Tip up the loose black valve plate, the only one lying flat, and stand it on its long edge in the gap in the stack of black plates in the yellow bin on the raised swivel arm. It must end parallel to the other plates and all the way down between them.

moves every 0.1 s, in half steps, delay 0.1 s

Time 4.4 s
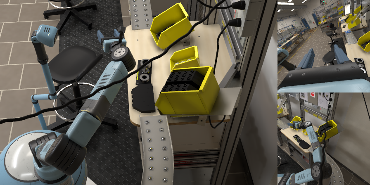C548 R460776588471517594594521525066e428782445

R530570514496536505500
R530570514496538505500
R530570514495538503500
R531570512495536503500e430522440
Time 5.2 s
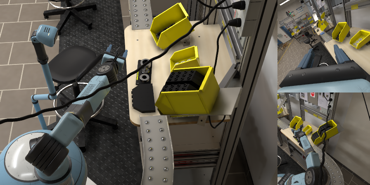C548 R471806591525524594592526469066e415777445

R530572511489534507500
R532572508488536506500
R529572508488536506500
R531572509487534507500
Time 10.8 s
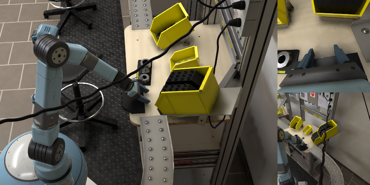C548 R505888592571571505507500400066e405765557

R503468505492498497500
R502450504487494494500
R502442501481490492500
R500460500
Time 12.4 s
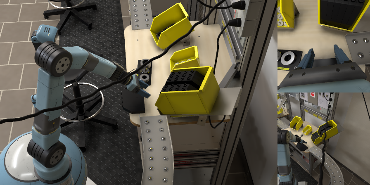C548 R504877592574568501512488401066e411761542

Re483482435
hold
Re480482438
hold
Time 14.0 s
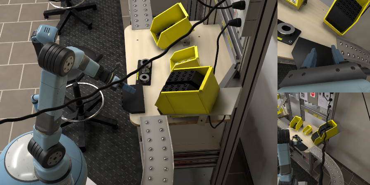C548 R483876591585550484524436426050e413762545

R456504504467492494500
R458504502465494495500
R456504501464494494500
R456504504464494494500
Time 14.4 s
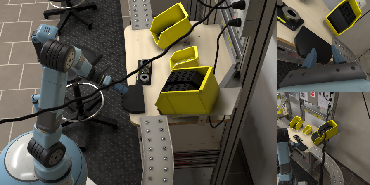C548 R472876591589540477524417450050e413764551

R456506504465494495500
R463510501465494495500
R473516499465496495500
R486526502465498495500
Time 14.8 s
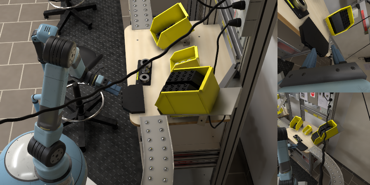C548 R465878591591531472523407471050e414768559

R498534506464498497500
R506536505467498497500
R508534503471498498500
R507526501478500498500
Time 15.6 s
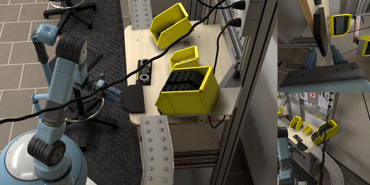C548 R466887591592519465521402501050e421778574

R499502504
hold
hold
hold
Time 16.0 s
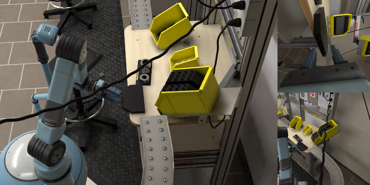C548 R466887591592519465521402501050e421778574

R500504500
hold
hold
R500502503
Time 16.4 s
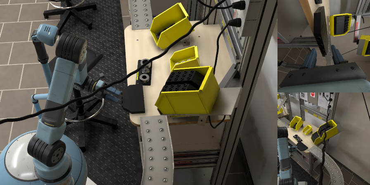C548 R466887591592519465521402501050e421778574

hold
hold
R513506500
R524508496
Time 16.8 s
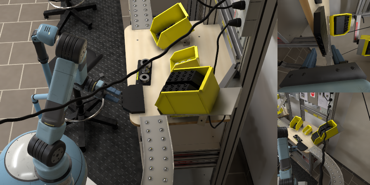C548 R467888590592519465521402501050e422778574

R532512492
R533512493
R529510495
R520504498498500499460
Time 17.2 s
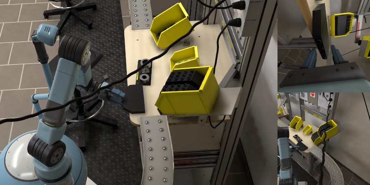C548 R473889588592519465521402501050e425779574

R512494502498500499460
R506482502500500500460
R503478502500498500460
R502482504
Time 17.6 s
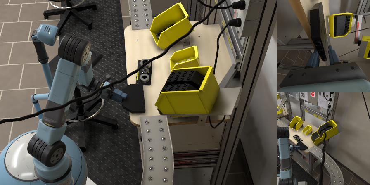C548 R475886587592519465521402502023e424777571

R501492506500500500500
hold
hold
hold
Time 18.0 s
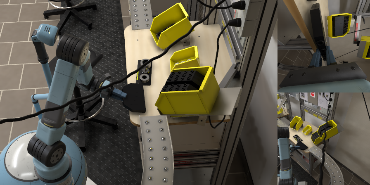C548 R475885588592519465521402501019e423776570

hold
R505492504499500504500
R508482503500500513500
R510472503498500522500
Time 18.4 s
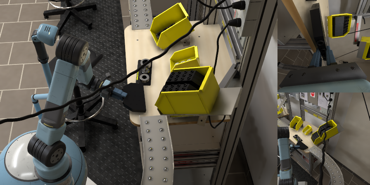C548 R476882587590525465527404502019e422773566

R513462506498500529500
R516450505497500533500
R519440502495498535500
R523426500488494531500
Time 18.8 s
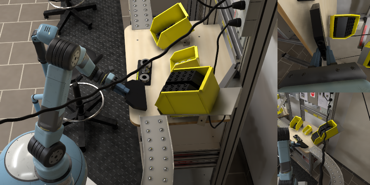C548 R479872587583543464547412504019e415764549

R528412497480490528500
R533404493477486523500
R536402490475486519500
R537402489475486519500
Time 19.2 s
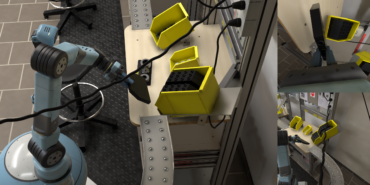C548 R486849584577553464562426524019e405758534

R536400490474484517500
R535400495474484517500
R536400490474486517500
R537402489474484517500
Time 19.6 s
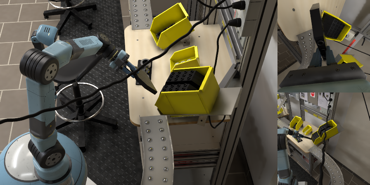C548 R492830582574556462567439542019e399756526

R537400489474484517500
R537400489474484517500
R537402489474486517500
R537400486474486517500
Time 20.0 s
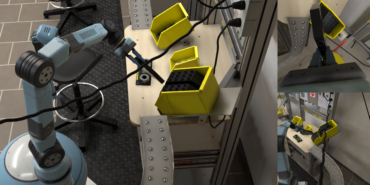C548 R500806578570559460568460562019e396755523

R537400489474484517500
R537400486475484519500
R538402484474484517500
R538406474474486517500
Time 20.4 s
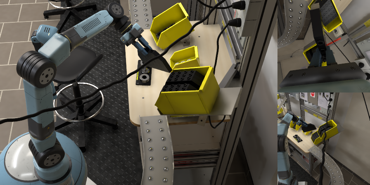C548 R507786574568560457565479573019e399755524

R540410465474486517500
R541418451476486517500
R540424440478488515500
R540436424480488512500
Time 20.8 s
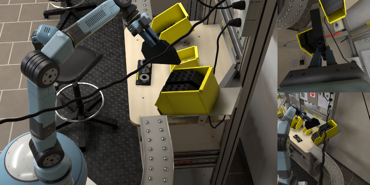C548 R515768563564561454558501581019e402756524

R536448419481490511500
R534458409484492510500
R532470408487492510500
R529480416489494507500
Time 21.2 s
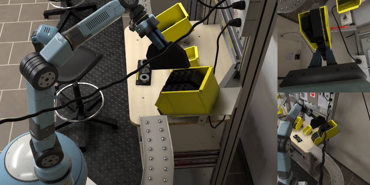C548 R522758543563561451552514584019e400755520

R523486429492496504500
R519492451495498503500
R512496469
R509500489499500502500
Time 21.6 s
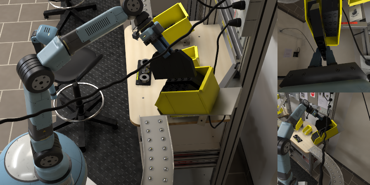C548 R525756531563560450550518585019e398755517

hold
R503504505499500502500
hold
R503504505
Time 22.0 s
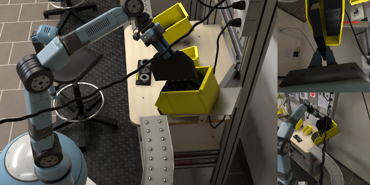C548 R525756530562560450549519585019e397755517

R509512505499500502500
R515522504
R516526502
R512522502
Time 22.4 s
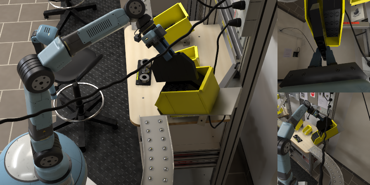C548 R527759530562560450549519585019e398755517

R510520503
R509516505
R508512503
hold
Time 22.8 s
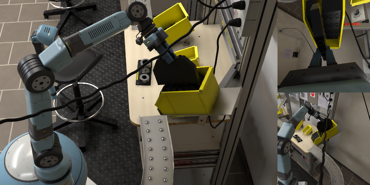C548 R528761529562560450549519585019e398755517

hold
R502502507
hold
hold
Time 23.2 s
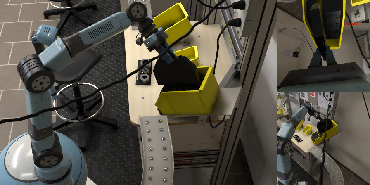C548 R528761529562560450549519585019e398755517

R503504505
R505504507
hold
hold
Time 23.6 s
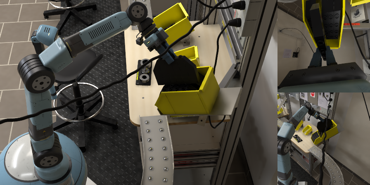C548 R528761529562560450549519585019e399755518

hold
R505504509497498500500
R507504511
R505506509
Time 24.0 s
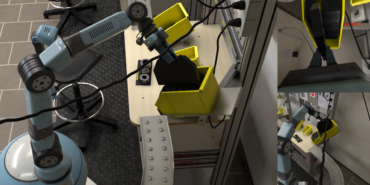C548 R529761530563559450549520585019e399755518

R505508504502500501500
R504510498507496498500
R503512490512494494500
R500516484515492494500
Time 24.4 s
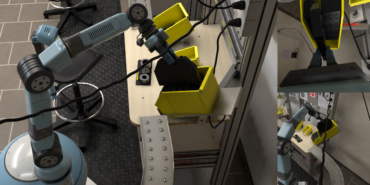C548 R529763529565560454547515587019e396755516

R502522484515492494500
R508530483512492494500
R513538487511492496500
R520546488508494499500
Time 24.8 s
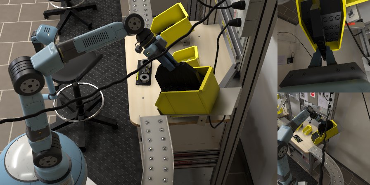C548 R530768524571561465542504591019e389754513

R521552489506498499500
R522556495
R520552498
R513542500
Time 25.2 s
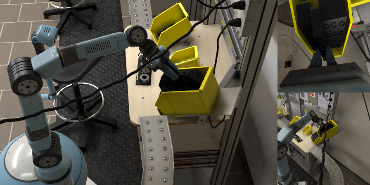C548 R534779522572562467541501591019e389754513

R506530502
R501516506
R502510507
hold
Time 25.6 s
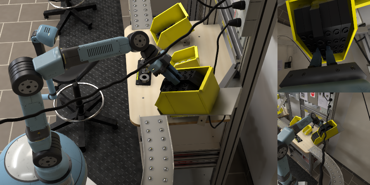C548 R535782521571562467541501591019e390754513

hold
R502504504499500502513
hold
hold
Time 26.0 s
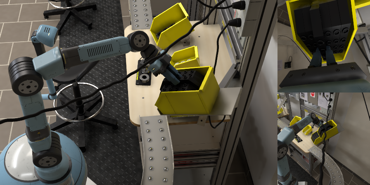C548 R535782521571562467541501591024e390754513

hold
R502504507
R494492511
R483478515500500500540
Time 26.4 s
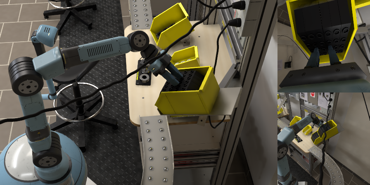C548 R534781521571562467541501591032e389754513

R464462523500500500540
R451456530499500502540e441500474
R437448537499500502540
R431450539500500503535
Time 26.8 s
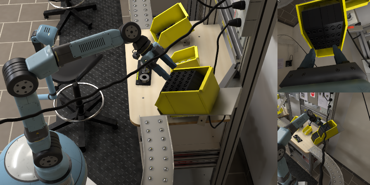C548 R524771526572561467541501591068e383754511

R435454537
R447462532
R465474525
R476486517
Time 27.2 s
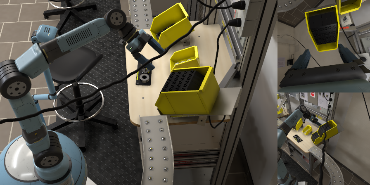C548 R511762532571562467541501591094e377754509

R491496511
hold
hold
R502504507
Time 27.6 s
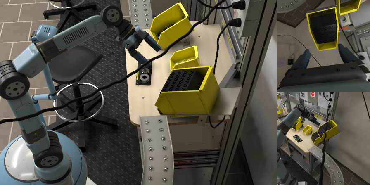C548 R510761533571562467541501591094e376754509

hold
hold
hold
hold
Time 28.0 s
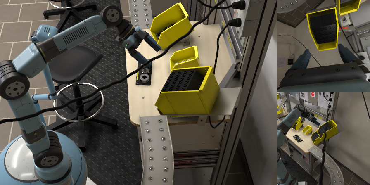C548 R510761533571562467541501591094e376754509

hold
hold
hold
hold
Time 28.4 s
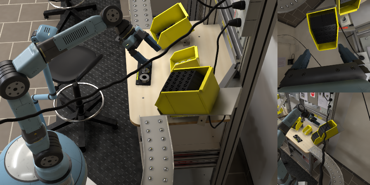C548 R510761533571562467541501591094e376754509

hold
hold
hold
hold
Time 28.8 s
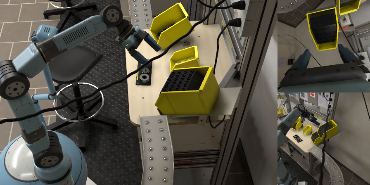C548 R510761533571562467541501591094e376754509

done
